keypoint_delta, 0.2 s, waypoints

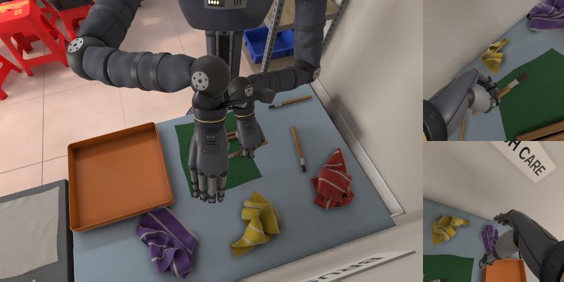R -2 525 187, 0 100 0, -3 0 -100, 96, tips 15 -12 123, 21 106 124, 4 106 125, -13 107 122, -28 104 102. L 86 762 349, 0 100 0, -32 0 95, 8, tips 15 -35 124, 24 -59 125, 6 -57 126, -10 -42 56, -22 -41 51. Base. Camera 847, -3 89 45, 100 3 0

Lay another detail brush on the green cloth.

R500499500 L430520550502500492498500508t501487496i499506498m499508497r500500500l501501501
